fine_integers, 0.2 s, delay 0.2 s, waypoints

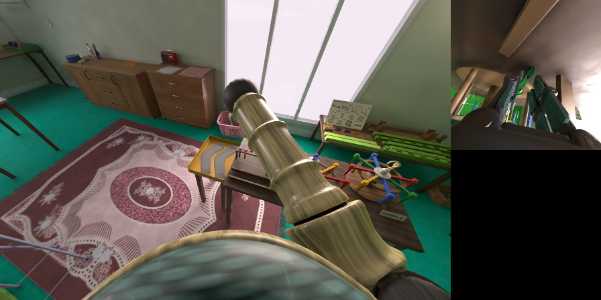R 647 -484 38, -4 -68 -73, 100 -7 1, 24. Base. Head -8 46. Camera 130 -12 871, 69 -10 -72, -14 -99 0
64692,-48391,3795,18493,17207,-7275,2398,0,0,0,-1380,8042

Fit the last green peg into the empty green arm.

64666,-49029,3142,18501,17174,-7252,0,2,1,3,-1355,8048
